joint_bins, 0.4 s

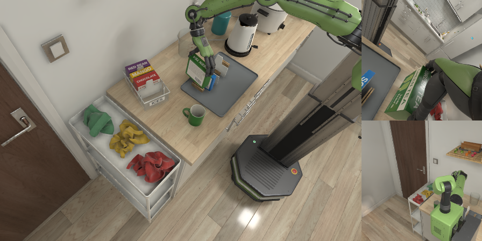R joints -61 107 46 81 29, 356 -602 269, 20 -2 -98, 11 99 0, 96, tips 15 -22 117, 22 117 117, 5 116 120, -13 112 118. Torso joints 878. Base. Camera 1050 -224 1049, -44 -27 -85, -65 75 10

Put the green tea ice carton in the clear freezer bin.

128 128 128 128 128 255 128 128 128 128 128 128 128 128 128 128 128 128 128 181 128 127
